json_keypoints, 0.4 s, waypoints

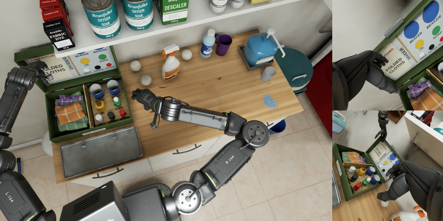R 482 -161 1190, 29 20 -94, 78 53 35, 53, tips 13 7 105, 18 72 105, 3 72 105, -10 73 102, -23 72 93. L 728 195 1205, 10 0 -100, -99 3 -10, 72, tips 12 2 105, 18 -82 105, 4 -81 105, -10 -82 103, -23 -79 90. Base. Camera 86 -142 2077, 35 -12 -93, -30 -95 1
{"right": {"points": [447.1, -184.8, 1302.3, 453.9, -180.4, 1177.2, 510.2, -142.3, 1202.6], "thumb": [12.6, 6.6, 104.8], "index": [17.6, 71.8, 105.1], "middle": [3.4, 71.9, 105.0], "ring": [-10.2, 73.1, 102.3], "little": [-22.8, 71.6, 92.7]}, "left": {"points": [716.5, 195.5, 1324.9, 682.7, 196.8, 1201.0, 773.8, 193.7, 1209.9], "thumb": [12.4, 2.3, 104.7], "index": [17.8, -82.3, 105.4], "middle": [3.5, -81.5, 105.4], "ring": [-10.4, -82.1, 102.6], "little": [-22.7, -79.5, 89.9]}, "base": [0.0, 0.0, 0.000]}

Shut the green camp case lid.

{"right": {"points": [447.1, -185.5, 1302.6, 453.7, -181.2, 1177.5, 510.3, -142.9, 1203.0], "thumb": [12.5, 7.1, 104.8], "index": [17.5, 71.9, 105.1], "middle": [3.5, 71.4, 105.3], "ring": [-10.2, 72.9, 102.3], "little": [-23.5, 74.5, 91.4]}, "left": {"points": [705.6, 158.5, 1348.9, 694.6, 159.6, 1219.2, 789.7, 149.2, 1250.0], "thumb": [12.5, 10.2, 102.9], "index": [17.8, -89.3, 104.4], "middle": [3.6, -89.9, 105.2], "ring": [-10.4, -90.4, 102.5], "little": [-23.7, -88.5, 85.9]}, "base": [-0.1, 0.0, 0.000]}
